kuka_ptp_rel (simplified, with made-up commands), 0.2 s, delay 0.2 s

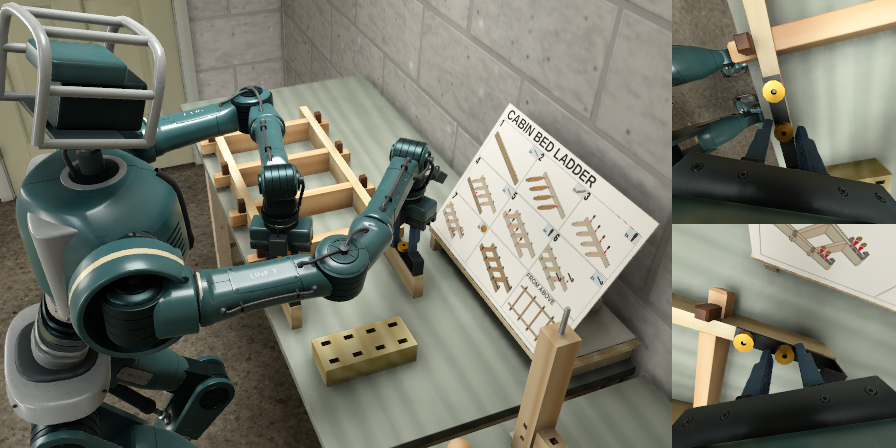R joints 86 4 -76 53 79 -98 16, 576 -26 79, 0 0 -100, 52 -85 0, 32. L joints 92 12 -87 112 93 -92 -15, 324 -24 78, 0 0 -100, 90 -43 0, 32. Torso joints 268. Base. Camera 66 -1011 964, 28 75 -60, 94 -35 0

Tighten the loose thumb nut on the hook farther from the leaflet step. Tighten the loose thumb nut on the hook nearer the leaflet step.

R: PTP_REL {A1 0.18, A2 -0.01, A3 -0.06, A4 -0.07, A5 0.15, A6 -0.09, A7 -23.45}
L: PTP_REL {A1 0.18, A2 -0.04, A3 0.19, A4 -0.08, A5 0.21, A6 -0.24, A7 23.88}
SET_torso({t1 -1.6})
